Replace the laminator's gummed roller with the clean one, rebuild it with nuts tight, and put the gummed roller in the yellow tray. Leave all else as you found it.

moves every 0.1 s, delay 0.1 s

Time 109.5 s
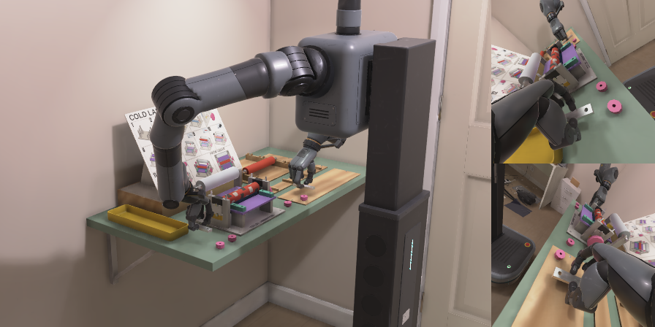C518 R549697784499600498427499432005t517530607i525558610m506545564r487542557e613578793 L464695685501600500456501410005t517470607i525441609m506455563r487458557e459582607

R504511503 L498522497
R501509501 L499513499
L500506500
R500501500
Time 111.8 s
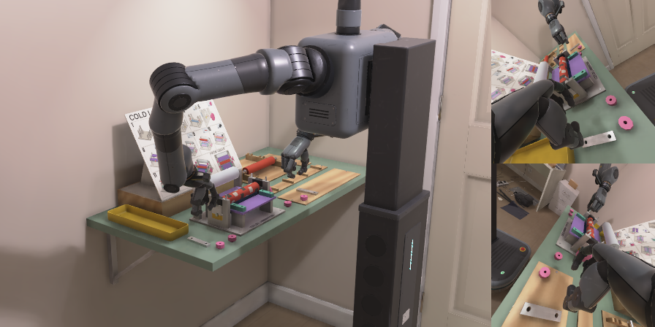C518 R536679773499600498427498432017t517523608i526570609m506544575r487540566e610567795 L469677693501600501457502410017t517477608i526430609m506457575r487460566e457570609

R456477466499501501500 L516481527e491485521
R457482466499500501500 L516485528501500499500e492490522
R461489469499500501500 L516494526502500499500
R467497473499500501500 L513502522
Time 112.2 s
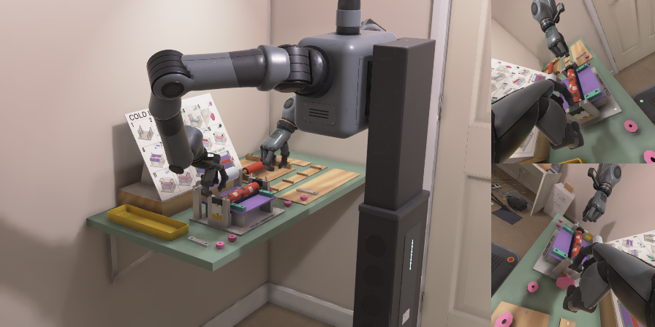C518 R518671758497600497427496432017t517523608i526570609m506544575r487540566e595565798 L476670705502600504457504410017t517477607i526430609m506457575r487460566e454566619

R478505482499500501500 L509508514
R489509491 L504510507
R497507497 L502507502501499500500
hold
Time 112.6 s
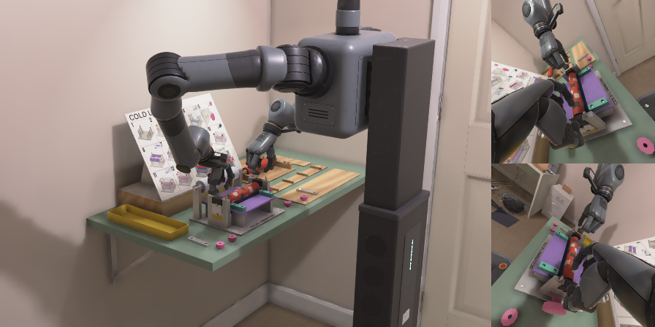C518 R510673751497600496426495432017t517523608i526570609m506544575r487540566e587568798 L479673711503600504457505410017t517477607i526430609m506457575r487460566e453569623

R501500500 L500500499500500500500
hold
hold
R500507500 L500508500
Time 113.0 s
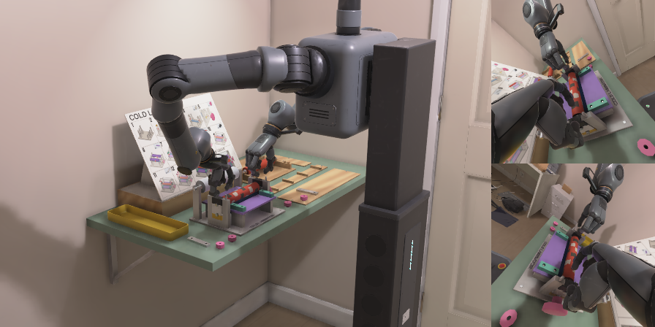C518 R510673751497600496426495432017t517523608i526570609m506544575r487540566e588569798 L479673711503600505457506410017t517477607i526430609m506457575r487460566e453569623

R501514500 L500515500
R501517500500501501500 L500516500
R500514501 L500514500
R500509500500500500500 L500509499
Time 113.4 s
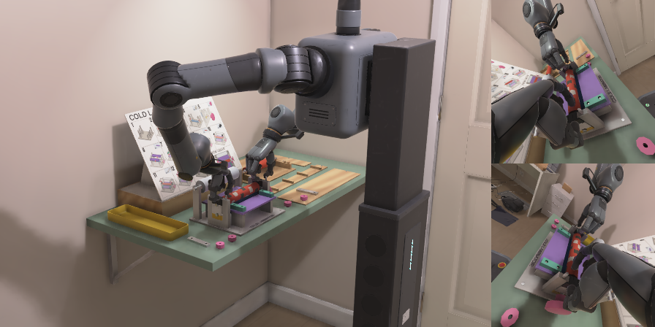C518 R510679751496600495426494433017t517523608i526570609m506544575r487540566e588575798 L479679711503600505457505410017t517477607i526430609m506457575r487460566e453575623

L500502500
Ri500500501
L499501500
hold
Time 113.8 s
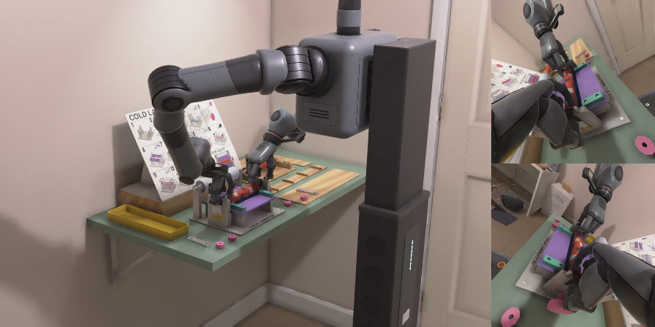C518 R510680751496600496426494433017t517523608i526569608m506544575r487540566e588575798 L479680711503600505457506410017t517477607i526430609m506457575r487460566e453576623

Ri500501501
hold
Rt500505499i499495500 Lt500495500i500505500
hold
Rt500504500
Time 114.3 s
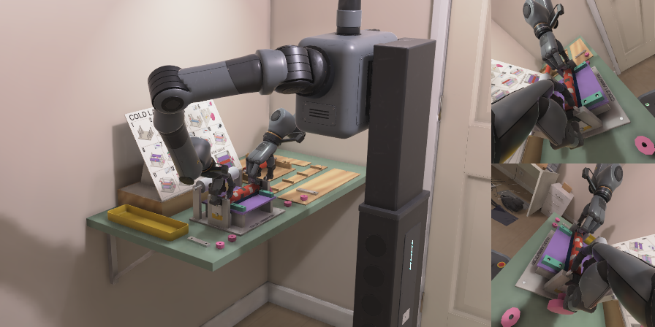C518 R510680751496600495426494433016t517524608i526569609m506544575r487540566e588575798 L479680711503600505457506410016t517476608i526431609m506457575r487460566e453576623

Ri499495500 Lt500498500i500505500
Rt500501500 Li500505500
Rt500502500i499495500 Lt500498500i500505500
Rt500503500i499495500 Lt500497500i500505500
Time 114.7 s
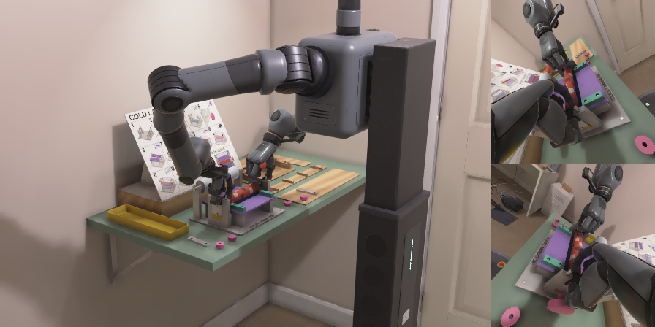C518 R510680751496600496426494433008t517529608i525562609m506544575r487540566e588575798 L479680711503600505457506410008t517472608i525438609m506457575r487460566e453576623

Rt501500499i500499499 Lt500497500i500499500
Rt501505497i500495497m500500498r500500498 Lt500499499i500502499
Rt502510496i500492495m500500497r500500497 Lt501495497i500506496m500500498r500500498
Rt501511496i499490495m500500497 Lt501490495i499511494m500500497r500500497
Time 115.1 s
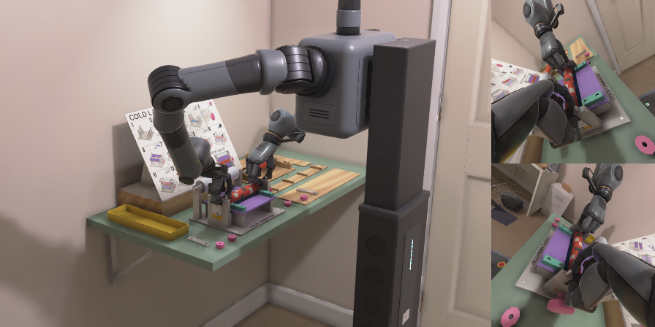C518 R510680752496600496426494433006t517530607i525560608m506544574r487540565e588575798 L479680711503600505457506410006t517470608i525439609m506457575r487460566e453576623

Rt502511496i499489495m500500497r500500497 Lm500500497
Rt502512496m500500497r500500497 Lt502489496i499512495m500500497r500500497
Rt502512495m500500497r500500497 Lm500500497r500500497
Rm500500497r500500497 Lm500500497r500500497
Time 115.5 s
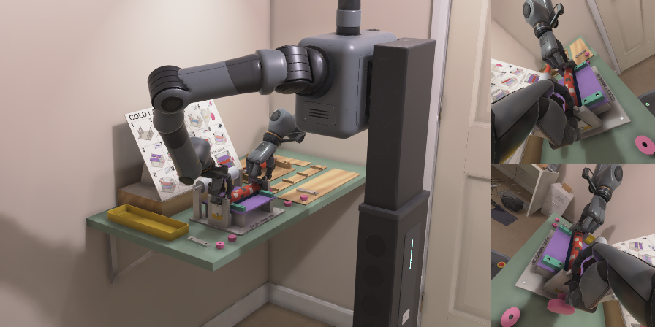C518 R510680751496600495426494433005t517530607i525559608m506544570r487540561e588575798 L479680711503600505457506410005t517469607i525440608m506456571r487460562e453576623

Lm500500497r500500497
Rm500500497r500501497
Lm500500497r500499497
R500498500m500500497 L499498500
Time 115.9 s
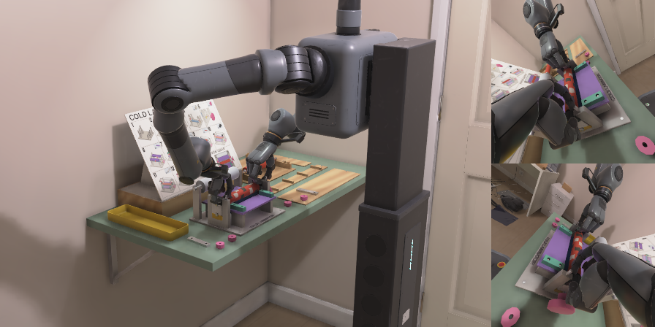C518 R510680751496600495426494433005t516531607i525560609m506544566r487541558e588575798 L479680711503600505457506410004t517469607i525440609m506456567r487460559e453576623

R500493500r500501499 L500494500
R500489500 L500489500m500499498r500499499
R500487500 L500486500
R500486499 L500486500
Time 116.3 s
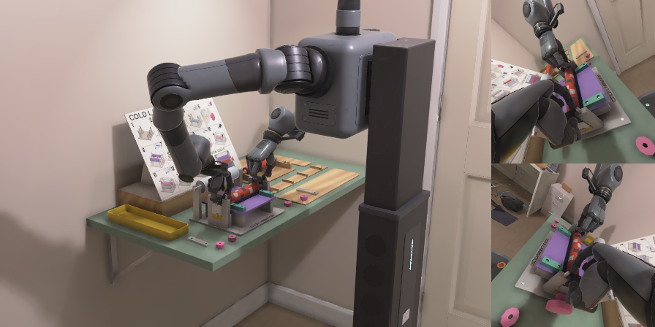C518 R510677752496600496426494433005t516531607i525560609m506544564r487542557e588571798 L479677711503600505457506410005t517469607i525440609m506456564r487458557e453572623

R500486500 L500487500
R501486501 L500487499500499500500
R504486502 L499487498500496500500
R512490508 L498489493500489500500
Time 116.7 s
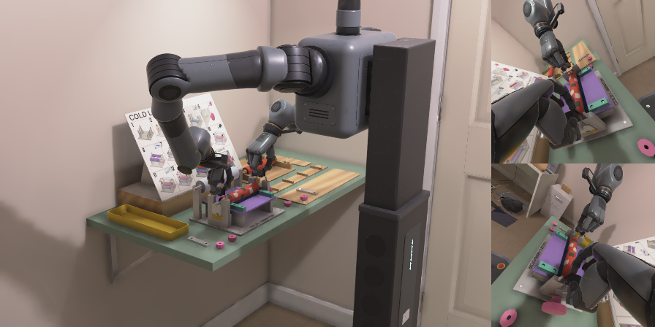C518 R510671752496600496426494433005t516531607i525560609m506544564r487542557e589567798 L479672711503600505458505409005t517469607i525440609m506455564r487458557e453568622

R522498516 L496492486500479500500
R532511524500499500500 L494499481500470500500
R539523528 L493509477500464500500
R540533529e520509497 L492521476500462500500e507519480
